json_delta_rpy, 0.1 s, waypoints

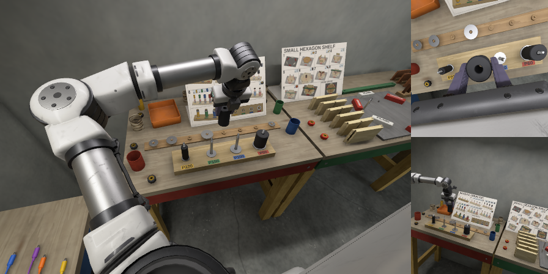R 677 -294 245, 38 -6 -92, -17 -98 0, 41. Base. Head -24 46. Camera 244 -32 628, 64 -28 -71, -40 -92 0

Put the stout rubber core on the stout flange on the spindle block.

{"arm": {"position": {"x": -10.9, "y": -49.8, "z": -10.0}, "rotation": {"roll": 0.2, "pitch": -0.2, "yaw": -0.4}, "grip": 0.35}}
